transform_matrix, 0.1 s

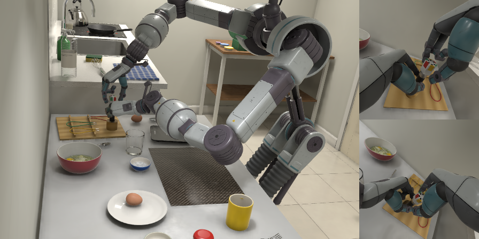R 729 -185 161, -1 -1 -100, 96 29 -1, 29, tips 21 24 153, 22 92 155, 9 54 93. L 731 -179 94, 29 -77 -57, -94 -35 0, 8, tips 22 -37 153, 24 -75 155, 9 -56 78. Base. Camera 853 1610 808, -23 -90 -37, -97 20 11
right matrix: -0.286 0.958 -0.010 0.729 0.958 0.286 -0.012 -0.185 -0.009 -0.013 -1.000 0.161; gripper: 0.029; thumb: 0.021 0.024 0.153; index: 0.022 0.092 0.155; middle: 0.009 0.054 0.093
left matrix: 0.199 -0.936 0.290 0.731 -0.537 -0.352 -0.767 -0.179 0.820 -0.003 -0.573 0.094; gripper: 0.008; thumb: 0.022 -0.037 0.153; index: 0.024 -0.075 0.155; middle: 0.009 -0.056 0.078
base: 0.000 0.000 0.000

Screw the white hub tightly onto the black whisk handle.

right matrix: -0.526 0.850 -0.013 0.730 0.850 0.526 0.007 -0.185 0.013 -0.008 -1.000 0.161; thumb: 0.022 0.023 0.153; middle: 0.009 0.055 0.092
left matrix: 0.199 -0.936 0.291 0.732 -0.537 -0.352 -0.767 -0.178 0.820 -0.003 -0.572 0.094; gripper: 0.000; thumb: 0.024 -0.053 0.148; index: 0.027 -0.058 0.149
